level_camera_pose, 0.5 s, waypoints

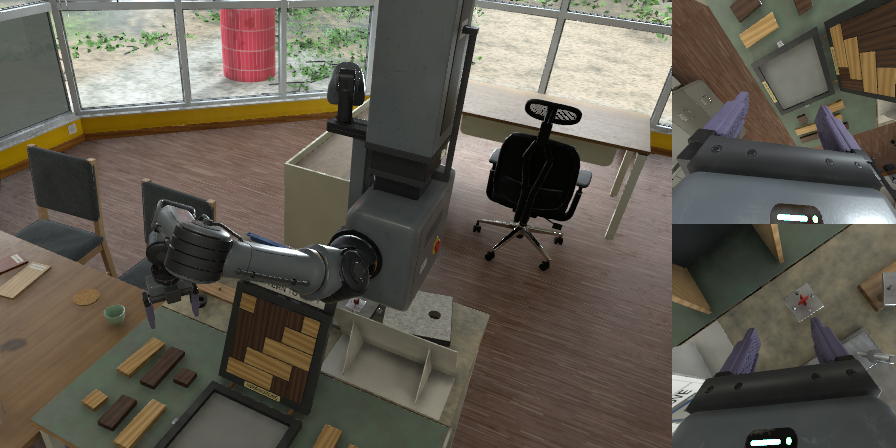R -35 1293 1429, -46 81 -37, -63 0 77, 72. L -347 941 986, 0 100 0, 89 0 46, 94. Base. Camera 1413, 3 55 83, 100 -5 0
R491823607454581463437500577072 L413735497500600500589500546094 B500500500

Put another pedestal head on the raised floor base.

R472832605474581447410500544072
